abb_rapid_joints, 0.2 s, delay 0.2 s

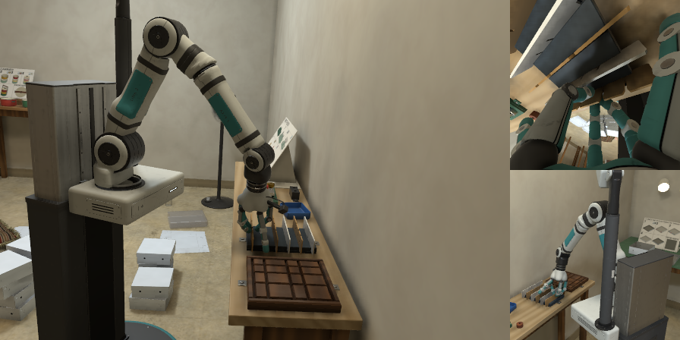R joints -7 18 125 23 43 149, 455 120 49, -9 26 -96, -93 -36 0, 13, tips 0 -14 147, 112 -36 129, 9 11 147, -9 11 147, -112 -36 129. Torso joints 596. Base. Camera 798 -960 551, -30 92 -27, 94 33 7
MoveAbsJ [-7.5,17.5,124.8,22.8,43.4,149.0], vmax, fine, tool0;
g_MoveTo 12.5;
Set_thumb [0.0,-14.4,146.9];
Set_index [111.8,-36.1,129.3];
Set_middle [8.6,11.3,146.5];
Set_ring [-8.5,11.3,146.5];
Set_little [-111.8,-36.1,129.3];
Set_torso [596.4];
Set_base [0.0,0.0,0.0];

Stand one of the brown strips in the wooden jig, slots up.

g_MoveTo 0.0;
Set_thumb [0.0,-1.3,142.2];
Set_index [112.1,-36.1,129.1];
Set_middle [3.6,4.8,143.4];
Set_ring [-3.6,4.8,143.4];
Set_little [-112.1,-36.1,129.1];
